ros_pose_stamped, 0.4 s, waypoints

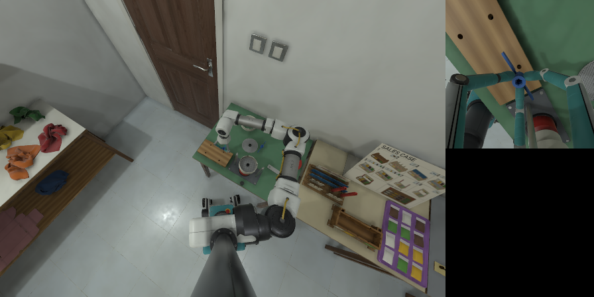R 506 -55 105, 1 0 -100, -8 -100 0, 16, tips 0 -15 198, 11 7 199, -13 8 199. Base. Camera 89 -11 1079, 39 -3 -92, -9 -100 0
pose: {position: {x: 0.5059, y: -0.0549, z: 0.1054}, orientation: {x: 0.999, y: -0.040, z: 0.004, w: 0.000}}
gripper: {position: 0.0160}
thumb: {thumb_x: 0.0000, thumb_y: -0.0153, thumb_z: 0.1980}
index: {index_x: 0.0113, index_y: 0.0068, index_z: 0.1986}
middle: {middle_x: -0.0127, middle_y: 0.0075, middle_z: 0.1987}
base: {forward: 0.0000, left: 0.0000, turn_left: 0.000}

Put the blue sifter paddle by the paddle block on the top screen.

pose: {position: {x: 0.4993, y: -0.1191, z: 0.2023}, orientation: {x: 0.990, y: -0.141, z: 0.000, w: -0.001}}
gripper: {position: 0.0131}
thumb: {thumb_x: 0.0000, thumb_y: 0.0053, thumb_z: 0.1904}
index: {index_x: -0.0157, index_y: -0.0096, index_z: 0.1851}
middle: {middle_x: 0.0144, middle_y: -0.0089, middle_z: 0.1852}
base: {forward: -0.0004, left: -0.0003, turn_left: -0.001}
